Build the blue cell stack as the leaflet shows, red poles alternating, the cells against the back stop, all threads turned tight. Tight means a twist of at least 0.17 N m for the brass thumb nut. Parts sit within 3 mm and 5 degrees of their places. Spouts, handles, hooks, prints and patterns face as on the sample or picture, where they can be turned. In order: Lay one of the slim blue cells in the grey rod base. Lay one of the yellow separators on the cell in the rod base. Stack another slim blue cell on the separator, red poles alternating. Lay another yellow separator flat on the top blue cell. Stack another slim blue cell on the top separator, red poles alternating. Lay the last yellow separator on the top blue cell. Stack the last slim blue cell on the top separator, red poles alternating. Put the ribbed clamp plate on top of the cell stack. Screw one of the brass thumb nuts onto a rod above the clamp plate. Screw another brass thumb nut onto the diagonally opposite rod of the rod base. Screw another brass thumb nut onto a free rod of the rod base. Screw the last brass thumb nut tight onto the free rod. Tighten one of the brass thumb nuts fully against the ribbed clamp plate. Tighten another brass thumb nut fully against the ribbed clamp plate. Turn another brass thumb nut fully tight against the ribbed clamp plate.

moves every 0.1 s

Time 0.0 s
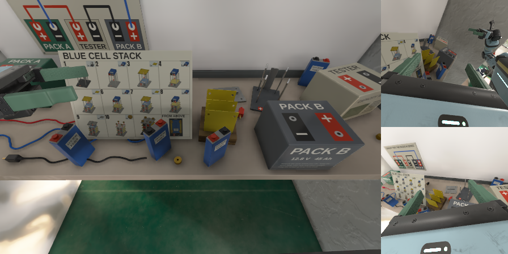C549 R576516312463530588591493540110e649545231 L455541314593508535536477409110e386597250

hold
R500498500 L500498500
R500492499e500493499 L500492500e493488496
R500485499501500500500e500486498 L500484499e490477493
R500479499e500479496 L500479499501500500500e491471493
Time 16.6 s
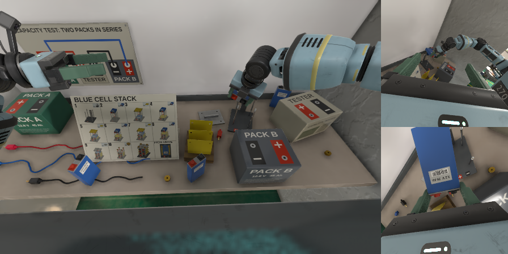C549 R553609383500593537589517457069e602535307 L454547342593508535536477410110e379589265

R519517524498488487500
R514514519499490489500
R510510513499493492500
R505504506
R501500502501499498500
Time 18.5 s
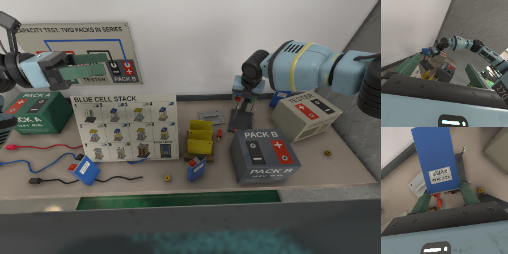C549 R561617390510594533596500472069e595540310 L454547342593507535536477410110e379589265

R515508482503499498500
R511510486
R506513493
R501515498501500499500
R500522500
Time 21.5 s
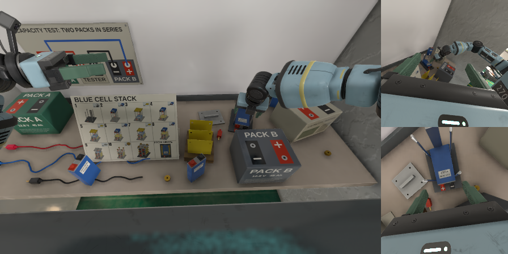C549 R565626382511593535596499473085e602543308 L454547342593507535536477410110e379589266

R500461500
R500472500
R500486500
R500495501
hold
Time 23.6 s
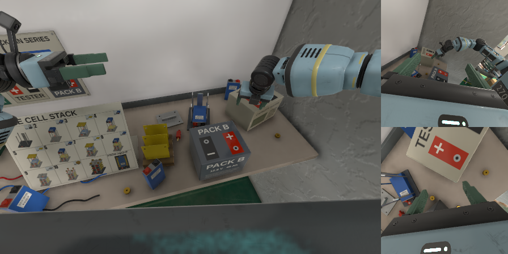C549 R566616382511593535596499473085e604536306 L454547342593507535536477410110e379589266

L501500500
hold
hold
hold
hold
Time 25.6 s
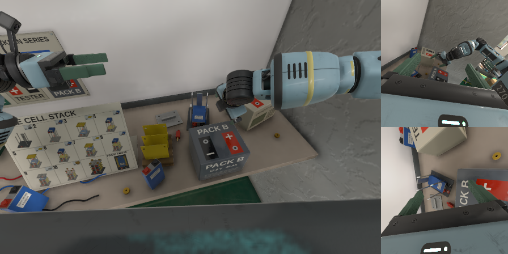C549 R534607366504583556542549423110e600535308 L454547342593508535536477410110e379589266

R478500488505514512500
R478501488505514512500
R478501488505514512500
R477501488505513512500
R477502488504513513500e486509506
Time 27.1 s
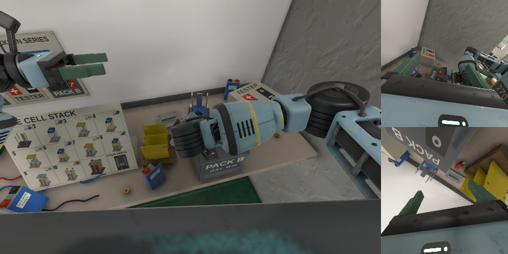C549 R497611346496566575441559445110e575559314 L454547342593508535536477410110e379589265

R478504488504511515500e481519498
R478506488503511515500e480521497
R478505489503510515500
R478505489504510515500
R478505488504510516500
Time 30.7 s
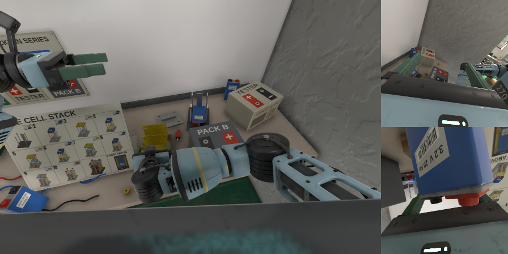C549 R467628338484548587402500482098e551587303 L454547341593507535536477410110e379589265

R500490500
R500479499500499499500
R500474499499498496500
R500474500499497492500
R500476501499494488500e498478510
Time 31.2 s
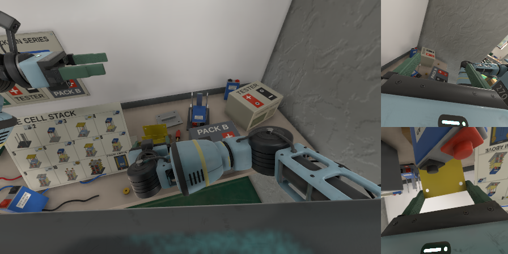C549 R467618338485549586402507479098e551583306 L454547341593507535536477410110e379589265

R501479501500492485500e499475510
R502480502500491484500e499476509
R502480503499491484500e500476509
R503480505499491484500e501476509
R504481506499491484500e502476507
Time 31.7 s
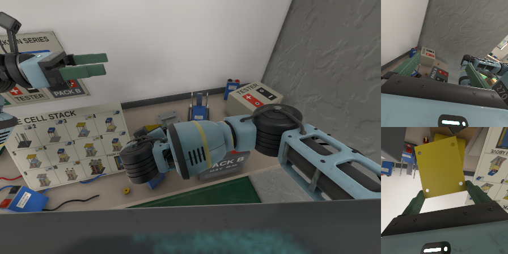C549 R468607339487554583414535463098e551569311 L454547342593507535536477410110e379589265

R505482508499491485500e503476506
R506482509499491485500
R507485510498490484500
R507486512498490485500
R508488514499490485500
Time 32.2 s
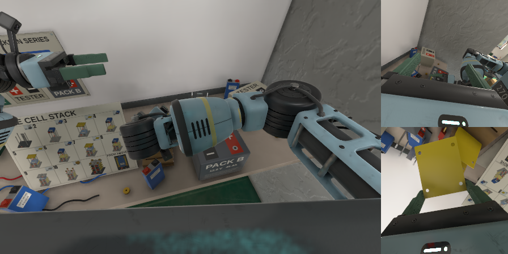C549 R471598345489560579436556448098e554557314 L454547342593507535536477410110e379589266

R509490515499490485500
R510493516499489485500
R510495516498489485500
R511497517498489485500
R511499517499489486500e508484501
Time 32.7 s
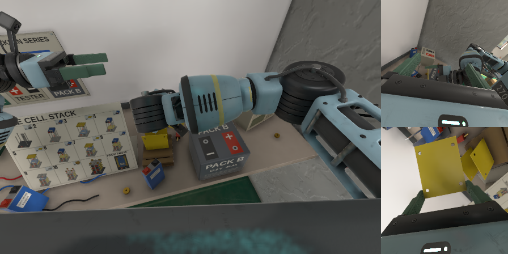C549 R477595353492565576466569437098e558548315 L454547342593507535536477410110e379589266

R511501517499489486500
R511501517498489486500
R511503517498488486500
R511504517498488486500
R511505517498488486500
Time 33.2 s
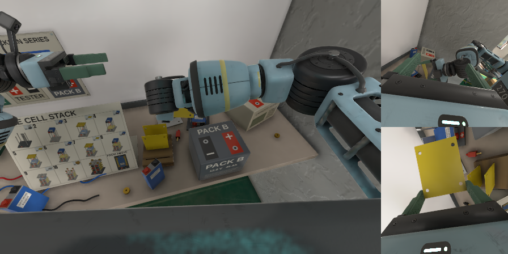C549 R483596363494570572500572430098e562542316 L454547342593507535536477410110e379589265

R510505516498488486500
R510507516498487486500
R510507516498487487500
R510507516498487487500
R510508515497487487500
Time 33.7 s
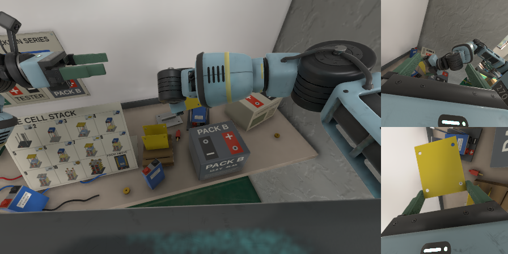C549 R488600372496574567535564432098e564540316 L454547342593508535536477410110e379589265

R510508515497487487500
R510508516498487487500
R510509516498487487500
R510509515497486487500e497498500
R510510514497486488500
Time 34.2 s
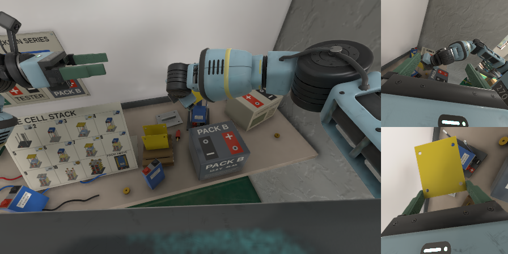C549 R494605380498579562566548441098e563540316 L454547342593508535536477410110e379589265

R510509515498486488500
R510510515497486488500
R510510515497486488500
R510510515497486489500
R510510515497486489500
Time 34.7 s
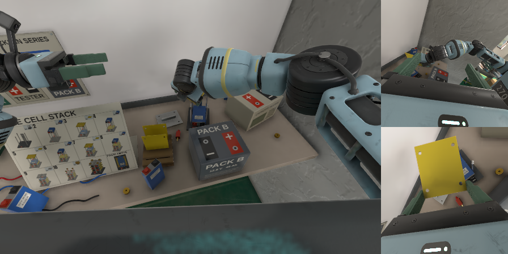C549 R499610388500582557586529458098e561543316 L454547342593508535536477410110e379589265

R510511514497485488500
R509511514497485489500
R509511514497485489500
R509512512497486490500
R507510510497489492500
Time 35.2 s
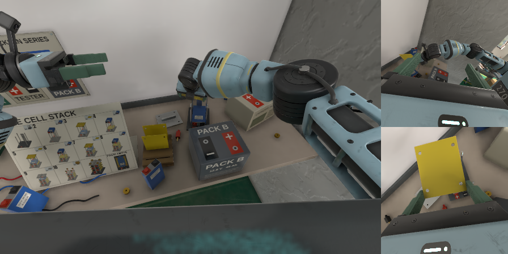C549 R504617396503586551599506485098e556549315 L454547342593508535536477410110e379589265

R504507507498492494500
R502503503
R501501500500498499500
hold
hold
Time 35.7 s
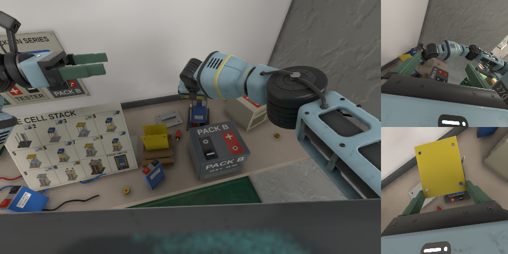C549 R505618398503587550600500493098e554551315 L454547342593508535536477410110e379589265

hold
hold
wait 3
R508500494500500499500
R515501487500499499500e526487503
R517505486500498499500
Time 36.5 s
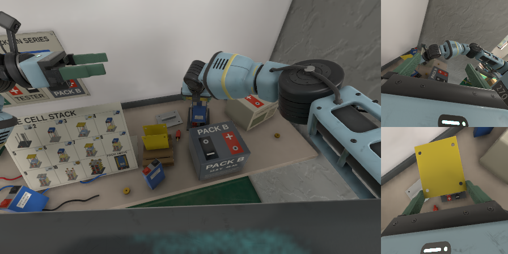C549 R510619395504586550600499494098e559549315 L454547342593507535536477410110e379589265

R512511489500499499500
R506515494
R502513499
R500510500
R500509500
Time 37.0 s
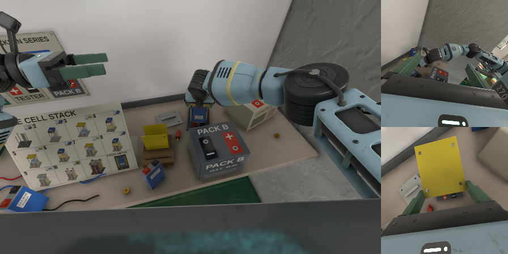C549 R512625392504587550600498494098e563550316 L454547342593507535536477410110e379589265

R500512500
R500518500
R501525500
R501528501
R501530500
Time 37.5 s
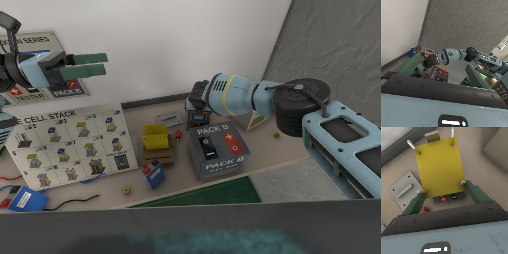C549 R512638393504587550600499494098e561558315 L454547342593508535536477410110e379589265

R501530500
R502529500
R502525500e488515495
R502518500e490510496
R502511500e494508497
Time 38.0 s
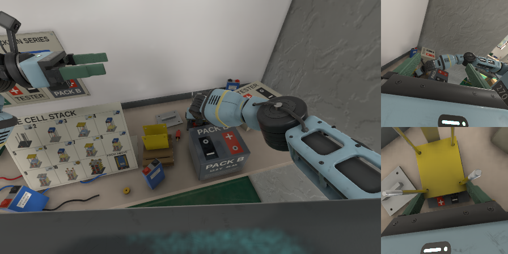C549 R512650393503586550600499495098e555567312 L454547342593508535536477410110e379589266

R502506500500500499500
R502502500500500499512
hold
R501500500
hold
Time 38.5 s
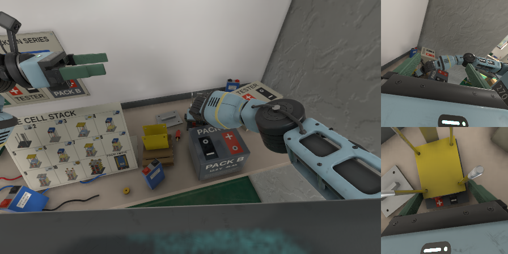C549 R513652393504586550600498495110e554569312 L454547342593508535536477410110e379589265

hold
hold
hold
R498491495
R498481490
R499476488
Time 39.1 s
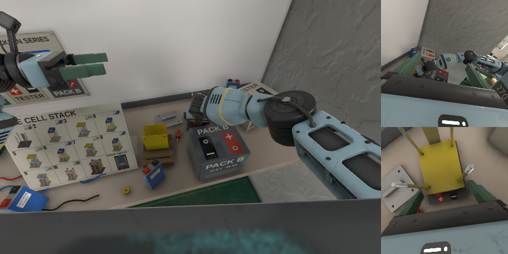C549 R512647390504586550600498495110e558564313 L454547342593507535536477410110e379589265

R499477486500501501483
R498475488501504504500
R497473490501507508500
R496473491501510512500e519479502
R496473492502511514500
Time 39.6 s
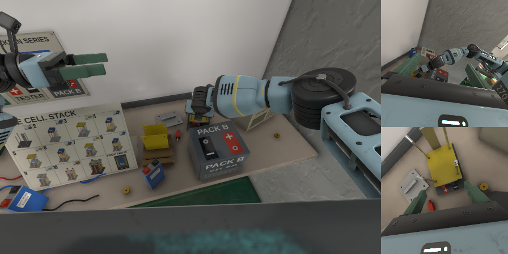C549 R511632384499585552598512483093e569553315 L454547342593507535536477410110e379589265

R496474493502512514500
R495475492501512514500
R494474491500512515500
R493475489500512515500
R492477487500511515500
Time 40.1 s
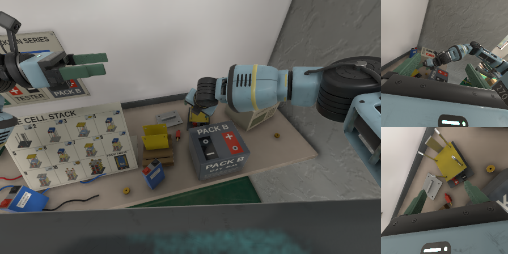C549 R508618378487582556584538462093e579547315 L454547342593507535536477410110e379589265

R492478486500511515500
R491480485499511515500
R490482483499511515500
R489484481499511515500
R489485480498511515500
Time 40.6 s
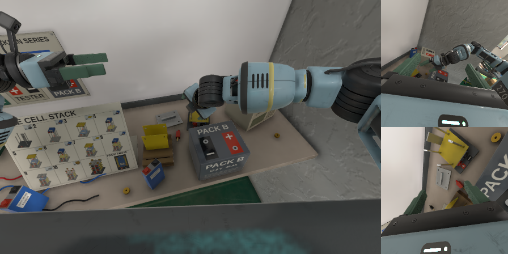C549 R503608369476578558560559446093e587546313 L454547342593507535536477410110e379589265

R488487479497511516500e508502498
R488489478497510516500
R487491477497510515500
R487494477497510515500
R487496477496510515500
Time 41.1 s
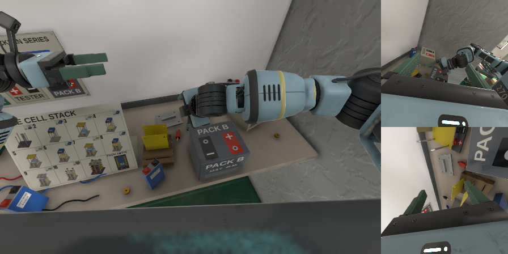C549 R496603356465572560529569433093e591550312 L454547342593507535536477410110e379589265

R487498476496510516500
R486499476496509516500
R486501476495509516500
R486502476495509516500
R487504476495509515500
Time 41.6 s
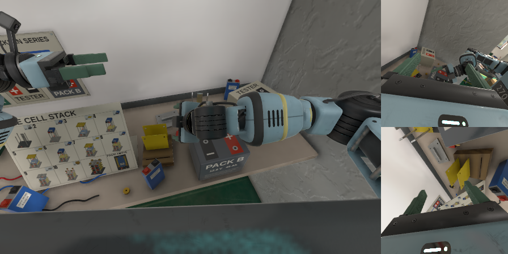C549 R488603343455565561495566425093e591561310 L454547342593508535536477410110e379589265

R487505477494508515500
R487507477494508516500
R487508477494508516500
R488510477493507516500e496527491
R487510478493507516500
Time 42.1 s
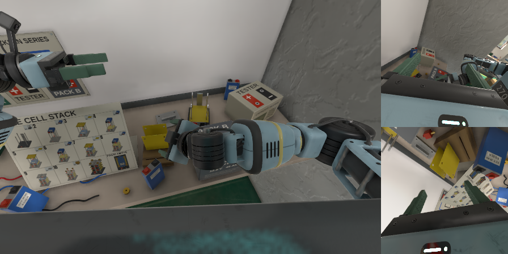C549 R481606330445558560465550421093e589576306 L454547342593508535536477410110e379589265

R488512478493507515500
R488513479493506515500
R489514480492506516500
R489516480492506516500
R490517480492506515500
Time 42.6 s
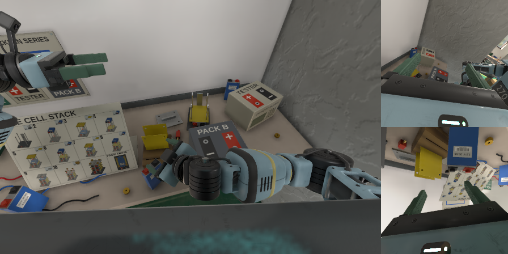C549 R475614319437549560444524421093e587594297 L454547342593508535536477410110e379589265

R490518482491505515500
R492519485491505515500
R495516489493504512500e502519479
R497512492495502508500e502512486
R498507496498501504500e501506493
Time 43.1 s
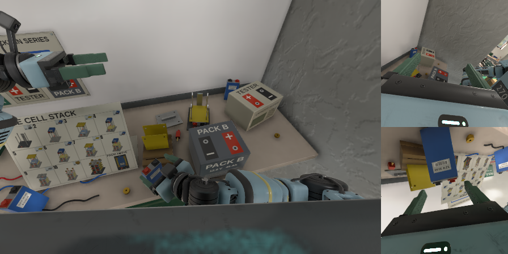C549 R471622312431543558436500423093e587607285 L454547342593508535536477410110e379589265

hold
hold
hold
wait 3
R494505504500498501500
R488510508500497501500
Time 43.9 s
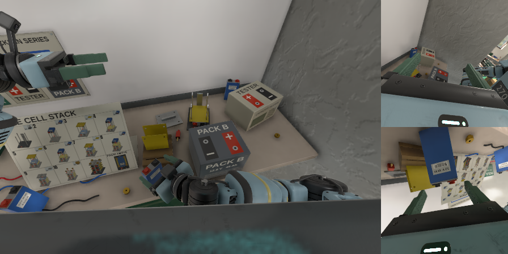C549 R470623313430542557437500423093e586607285 L454547342593507535536477410110e379589266

R488512508
R490511507
R495507504
R499502501
hold
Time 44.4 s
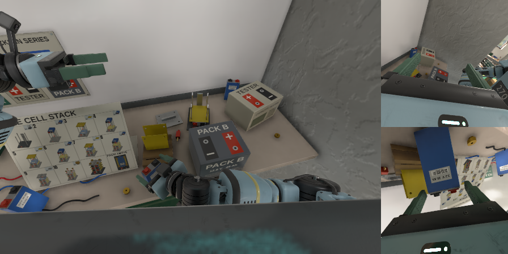C549 R466627316429542556438500422093e583608285 L454547342593507535536477410110e379589265

R500500500500500500467
hold
hold
hold
hold
hold
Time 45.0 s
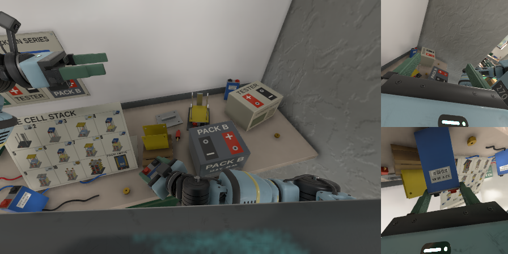C549 R466627316429542556438500422069e583608285 L454547342593507535536477410110e379589265

R500490500
R500479500500500499500
R499470501503498496500
R500469501506497492500e494478523
R501470502508496489500e493474526
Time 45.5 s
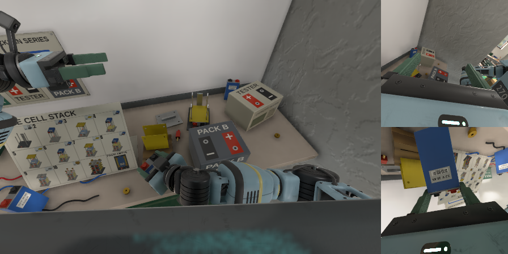C549 R467617316431546556440507421069e581602292 L454547342593507535536477410110e379589265

R502472504509494487500e492472526
R503475506509494486500e493470525
R504474508508494486500
R506475510508493485500
R507478513508493485500
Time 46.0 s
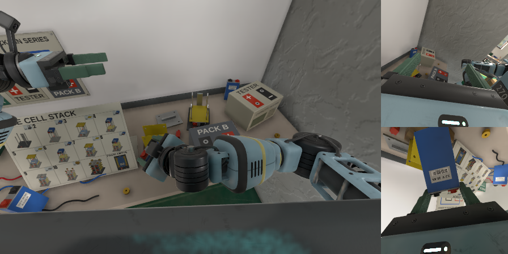C549 R469604319439555557455535418069e578585305 L454547342593507535536477410110e379589265

R509481516508493485500
R510482518508493485500
R511485520508492486500
R512489521507492486500
R513492522507492485500
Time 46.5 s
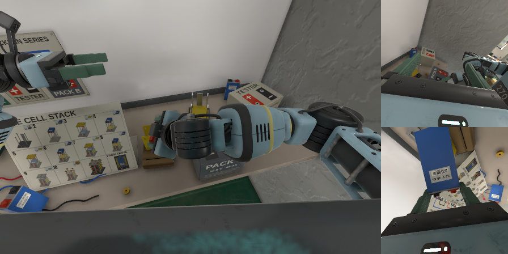C549 R474596330447563556480555419069e580568311 L454547342593507535536477410110e379589265

R513494523507492484500e505470506
R513496523506492484500e505472504
R513498523506491485500e504476503
R513500522506490485500e503479502
R513502523505491484500e502482502
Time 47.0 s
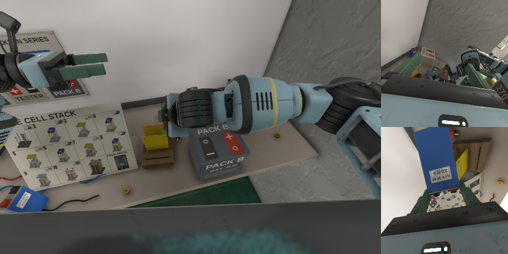C549 R481595341456571556508565424069e583555313 L454547342593507535536477410110e379590265

R513502523505491485500e500482501
R513504522505490485500
R514505522505490484500
R513505522504490484500
R512506521503489485500
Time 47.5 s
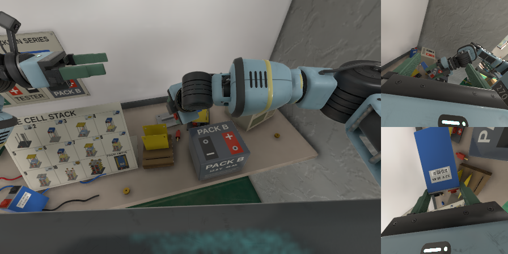C549 R488599354467578554540563433069e582547314 L454547342593508535536477410110e379589265

R513506521503489485500
R513507521503489485500
R513507521503489485500
R512508521503489485500
R512508521503488485500
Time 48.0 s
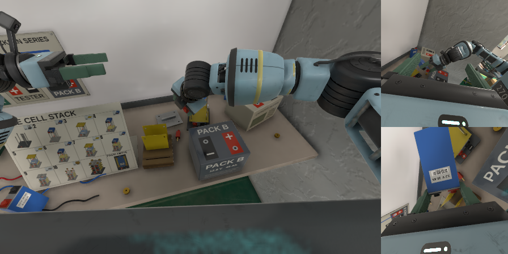C549 R495604367479584550571548448069e579544315 L454547342593508535536477410110e379589265

R512509520502488486500
R513509520501488486500
R513509521501488485500
R513509521501488485500
R512509520501488486500
